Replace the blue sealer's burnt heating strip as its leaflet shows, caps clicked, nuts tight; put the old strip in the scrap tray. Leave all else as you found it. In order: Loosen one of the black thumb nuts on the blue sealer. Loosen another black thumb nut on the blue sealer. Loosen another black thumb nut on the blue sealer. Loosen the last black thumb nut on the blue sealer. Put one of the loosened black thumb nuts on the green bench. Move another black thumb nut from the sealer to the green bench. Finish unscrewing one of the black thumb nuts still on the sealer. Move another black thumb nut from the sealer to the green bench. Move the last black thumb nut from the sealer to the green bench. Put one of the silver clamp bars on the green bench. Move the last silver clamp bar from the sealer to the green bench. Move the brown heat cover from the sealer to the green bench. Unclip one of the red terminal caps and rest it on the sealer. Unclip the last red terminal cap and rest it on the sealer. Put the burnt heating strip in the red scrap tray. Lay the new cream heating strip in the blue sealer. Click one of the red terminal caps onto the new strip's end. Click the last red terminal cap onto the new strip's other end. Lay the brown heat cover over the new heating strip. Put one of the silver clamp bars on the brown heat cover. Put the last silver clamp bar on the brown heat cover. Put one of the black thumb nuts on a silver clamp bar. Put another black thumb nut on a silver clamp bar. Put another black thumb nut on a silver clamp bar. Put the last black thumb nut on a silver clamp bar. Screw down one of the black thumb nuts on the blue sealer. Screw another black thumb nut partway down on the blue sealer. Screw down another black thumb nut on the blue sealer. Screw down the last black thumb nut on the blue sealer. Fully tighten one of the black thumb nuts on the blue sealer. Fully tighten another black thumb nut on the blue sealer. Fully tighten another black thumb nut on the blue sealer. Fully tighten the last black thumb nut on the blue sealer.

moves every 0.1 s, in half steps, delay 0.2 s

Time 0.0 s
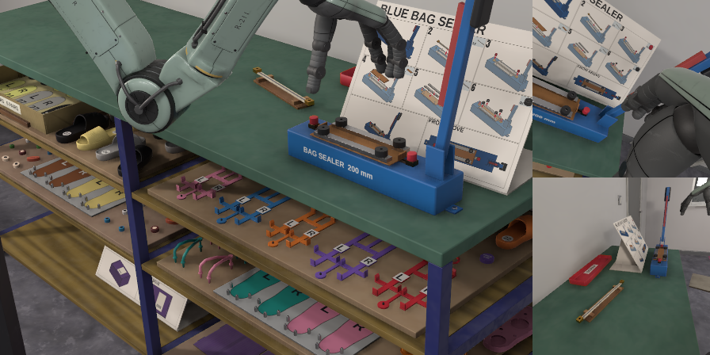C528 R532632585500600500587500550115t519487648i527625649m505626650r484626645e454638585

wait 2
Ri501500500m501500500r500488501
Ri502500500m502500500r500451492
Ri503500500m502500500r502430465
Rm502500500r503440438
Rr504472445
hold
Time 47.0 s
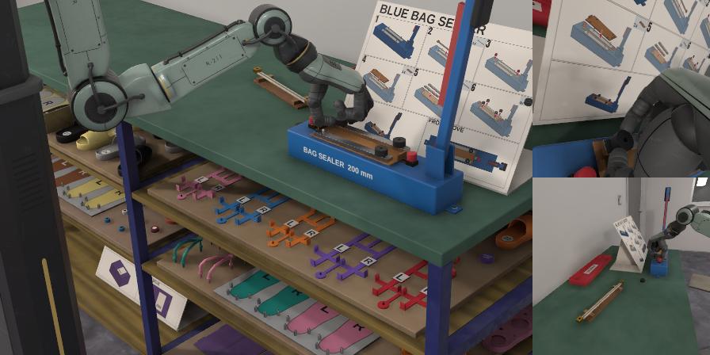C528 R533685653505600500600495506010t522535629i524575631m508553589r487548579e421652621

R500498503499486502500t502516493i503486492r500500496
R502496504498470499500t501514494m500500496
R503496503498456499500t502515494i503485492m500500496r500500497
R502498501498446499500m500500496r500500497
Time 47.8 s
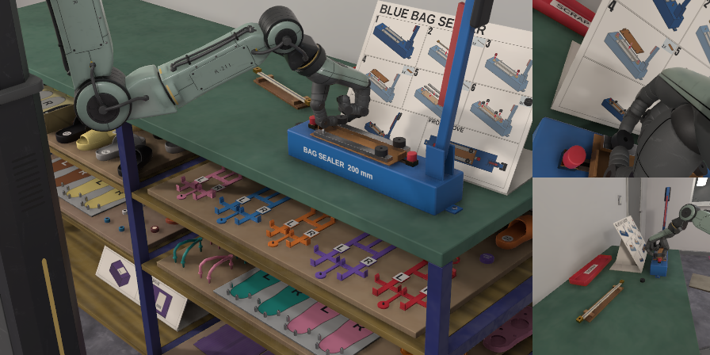C528 R534685653505600500590495543007t523537628i525574630m508552582r487548573e425652621

R500500500497438500500i502484492m500501498r500501497
R502498501499450502500
R500496503499462502500
R500496503497464500500m500501499r499502499
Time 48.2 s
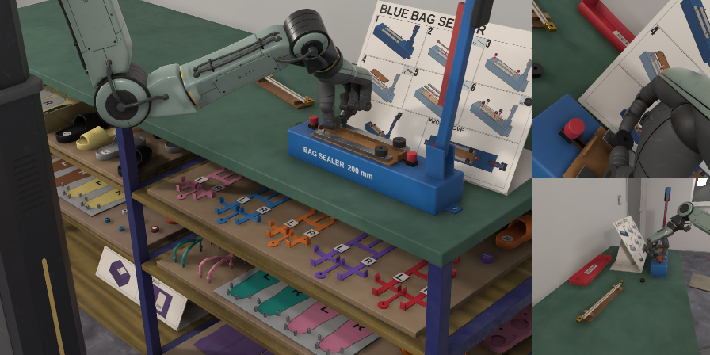C528 R534685653505600500555497583007t523537628i525574630m508552577r487550570e435650621

R499498502499470502500
R500498500499486502500
R500500500500496500500
hold
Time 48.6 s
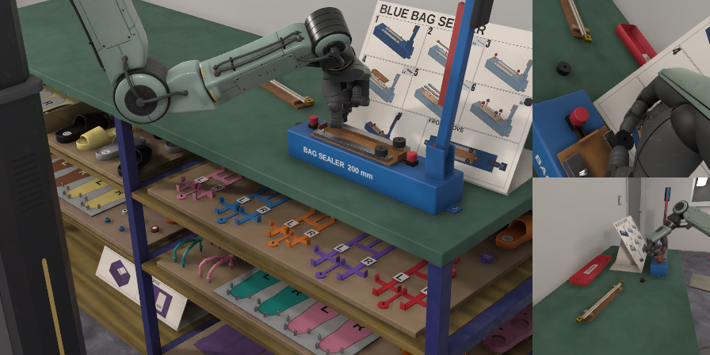C528 R534684654505600500530498595007t523537628i524574631m508554576r486552568e444649621

hold
R500488500
R497476503499502502500
R479470514502510501500
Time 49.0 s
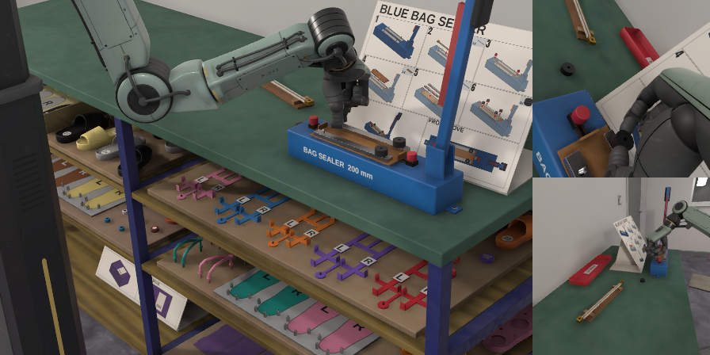C528 R534684654505600501528498596007t523537628i524574631m508554576r486552567e444648621

R456472526502516501500
R433490541502520501500
R417512551503524503500
R413532553503524503500
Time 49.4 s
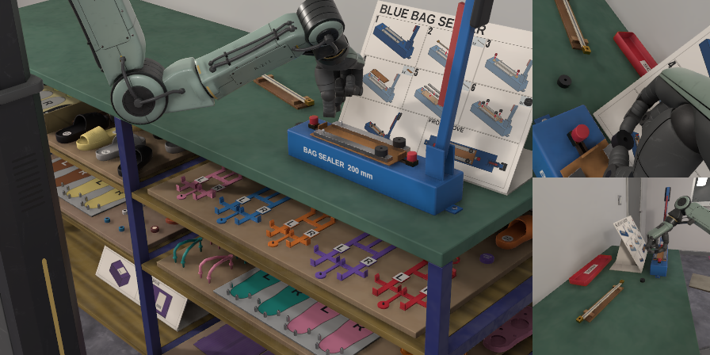C528 R529678657504600501535498594007t523537628i524574631m508554576r486552567e440650621

R417542551504522501500
R424556546504522501500
R433566541504520501500
R452570530504516501500
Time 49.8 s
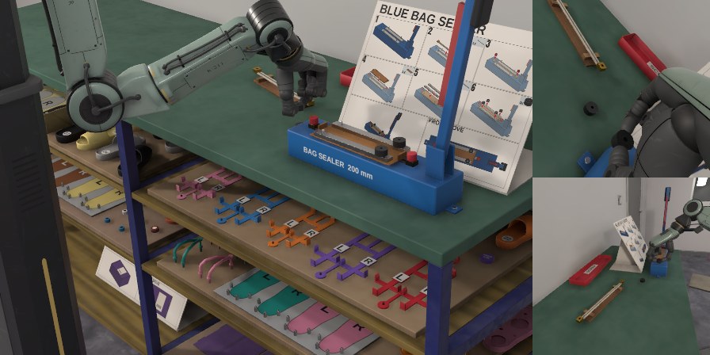C528 R511684669503600502551497586007t523537628i524574631m508554576r486552567e418652620

R472568516503510500500
R488552506502506501500
R497532503
R502514501
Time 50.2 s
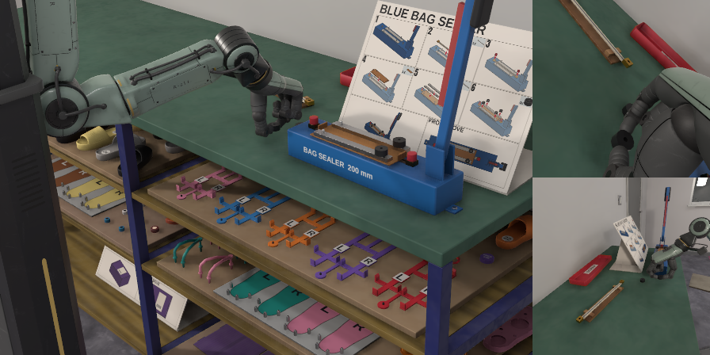C528 R500697675503600503561496579007t523537628i524573631m508554576r486552567e404651615

R500506500
hold
hold
hold
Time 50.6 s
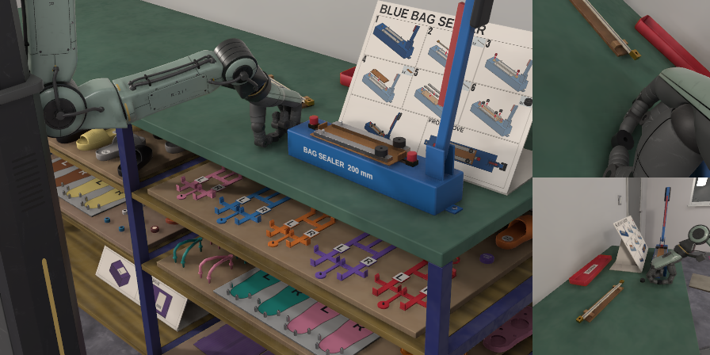C528 R499703676502600504562496578007t523537628i524573631m508554576r486552567e404651614

Rt500507498i501491496
R500502500t501500500i500499500
Rt500499500i500501500
hold
Rt499499500i500501500
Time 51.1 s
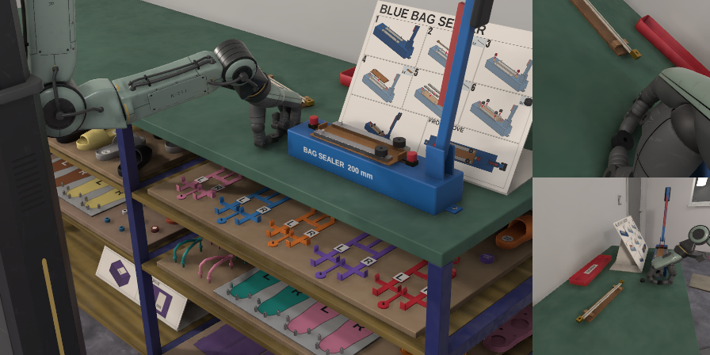C528 R499703676502600504562496578008t523537628i524574631m508554576r486552567e404651614

Rt500499500
Rt500494501i500505500m500500501r500500501
R500498500t500492500i499509500m500499506r500498505
R500488500t499492500i499509499m500498509r500499506
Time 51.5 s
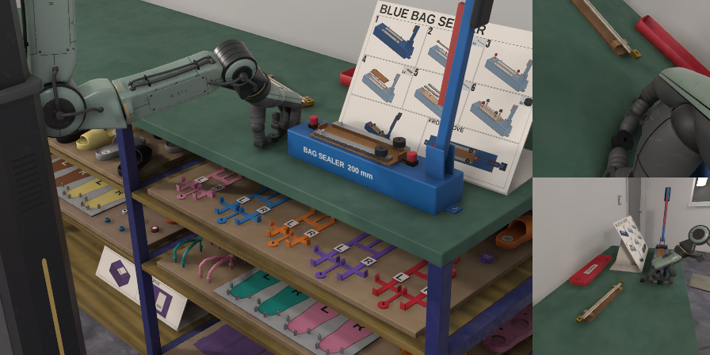C528 R499703676502600504562495578010t523535628i524575631m508554576r486552567e404651614

R503476500t499496500i499503500m500499509r500499506
R508456496500504500500t499498500i499502500m500500507r501499506
R518440491500510500500t499496500i499504500r501498505
R536434478500518500500t498493506i499508503m500500503r501498504
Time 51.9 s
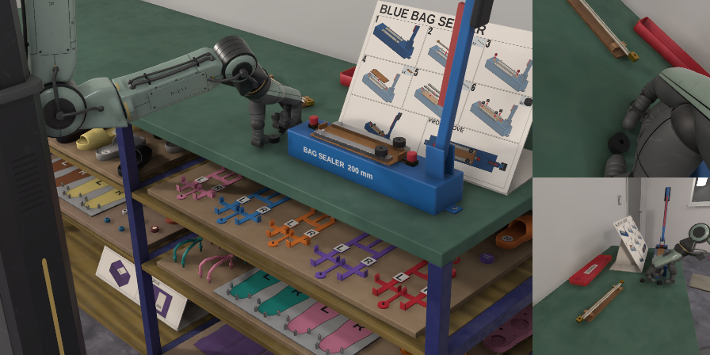C528 R500701676502600504562496578022t522527628i523584630m508552585r486551573e404651614

R555434467499522502500t497490512i498509508
R568442460499524502500t497490516i498510513
R577452457499526502500t499490514i499507515
R581462455499526502500t502494508
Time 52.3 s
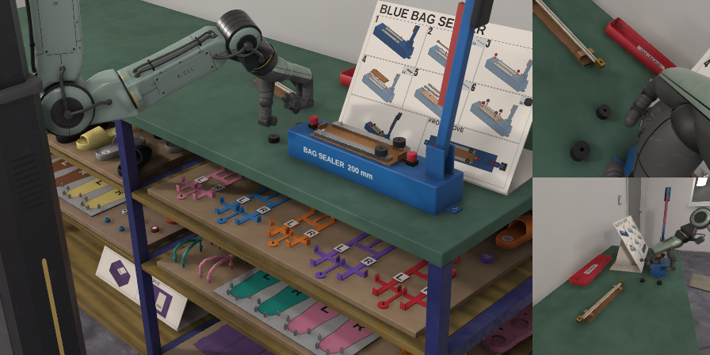C528 R507687671503600504572496570033t520520634i521592634m508552589r487548579e409652617

R583470452497526500500t501498503i500504505
R584474450497526500500t501499501
R584478450499526502500t501499501
R586482451499526502500
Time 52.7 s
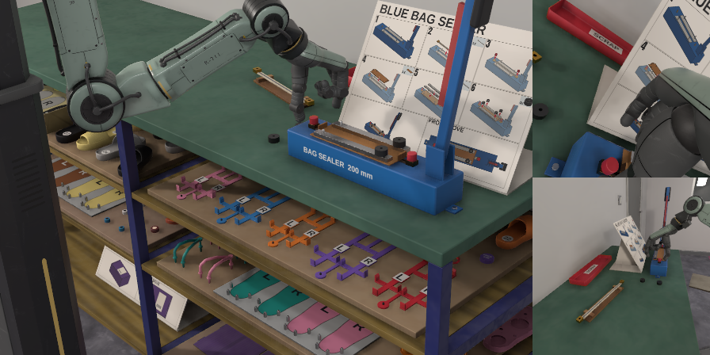C528 R522678662502600503583497556047t520510648i520600649m508552589r487548579e422652621

R584488450497526500500t499500500r500500501
R584492450497526500500
R587496450497528500500
R587502450498528499500
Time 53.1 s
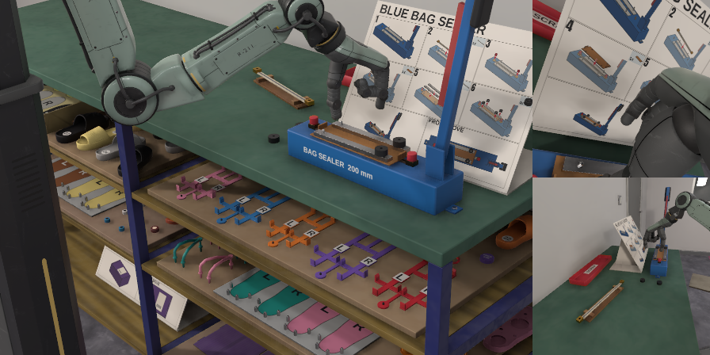C528 R544674649501600502593499536049t521510649i520602650m508552589r487548579e438650622

R583508452498528499500
R568518460497528500500
R547528474498524499500
R523528488498514499500
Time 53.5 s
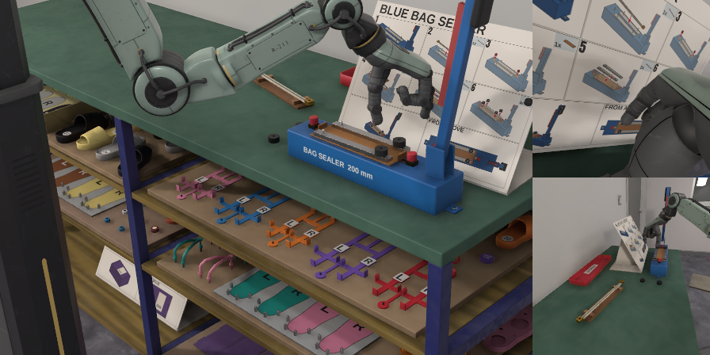C528 R561674639500600501598500518048t520510649i520602650m508552589r487548580e453646622

R504522495
R487514487
R477506471
R483500463
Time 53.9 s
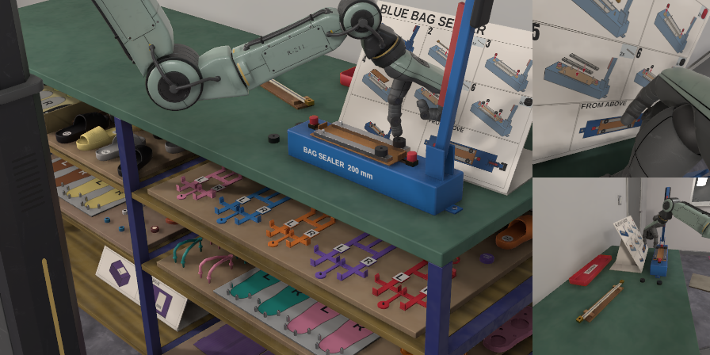C528 R569679633499600500600501503048t520510649i520602650m508552589r487548580e457644622

R496500461t496499500
R515500466t494501500
R529500477t494504500
R537500496t496508500
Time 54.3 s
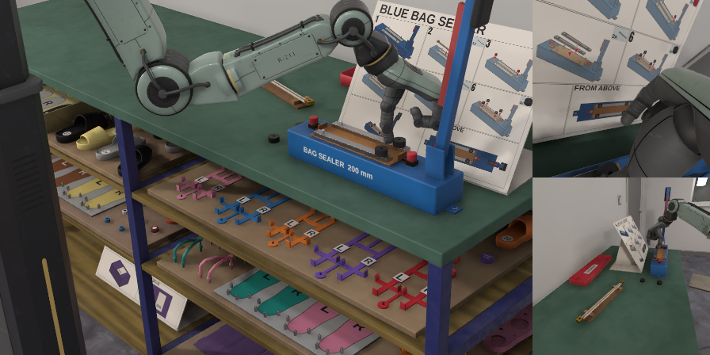C528 R566680627500600500600500503053t524506649i520602650m508552589r487548580e453645620

R537500512t499509500
R526498529t502508500
R510498539t504505500
R490500538t505501500
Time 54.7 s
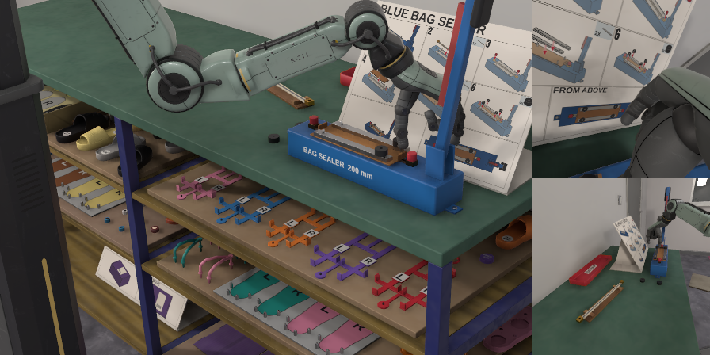C528 R572680623499600500600501504052t515507648i520602650m508552589r487548580e459643619

R473500530t505499500
R463502514t504496500
R458502494t503492501
R463502472t500491500
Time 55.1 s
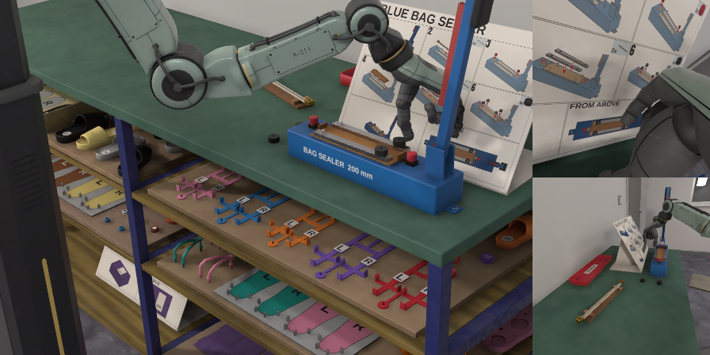C528 R572680631500600500600500504040t519519648i520602650m508552589r487548580e459643622

R472500462t497492500
R486500473t496495500
R496502489t498499500
Rt499501500
